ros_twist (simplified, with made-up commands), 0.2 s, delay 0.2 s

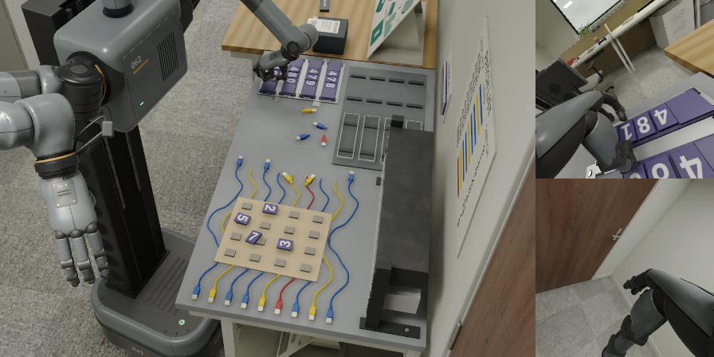R 359 -518 482, 0 0 -100, 71 -71 0, 96, tips 17 -13 122, 29 106 123, 6 107 125, -18 107 121. L 153 544 13, -5 6 -100, 91 41 -2, 21, tips 17 -20 108, 26 -70 110, 6 -45 64, -14 -42 57. Base. Camera 902 -932 1296, -31 61 -73, 89 45 -1

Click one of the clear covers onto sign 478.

right_twist: {linear: {x: 0.000, y: 0.000, z: 0.000}, angular: {x: 0.00, y: 0.00, z: 0.00}}
right_gripper: {position: 0.096}
right_thumb: {thumb_x: 0.000, thumb_y: 0.000, thumb_z: 0.000}
right_index: {index_x: 0.000, index_y: 0.000, index_z: 0.000}
right_middle: {middle_x: 0.000, middle_y: 0.000, middle_z: 0.000}
right_ring: {ring_x: 0.000, ring_y: 0.000, ring_z: 0.000}
left_twist: {linear: {x: 0.113, y: -0.048, z: 0.080}, angular: {x: -0.02, y: -0.04, z: 1.28}}
left_gripper: {position: 0.029}
left_thumb: {thumb_x: 0.000, thumb_y: 0.010, thumb_z: 0.000}
left_index: {index_x: 0.001, index_y: -0.011, index_z: 0.000}
left_middle: {middle_x: 0.000, middle_y: 0.010, middle_z: 0.027}
left_ring: {ring_x: 0.000, ring_y: 0.000, ring_z: 0.015}
cmd_vel: {linear: {x: 0.000, y: 0.000}, angular: {z: 0.00}}
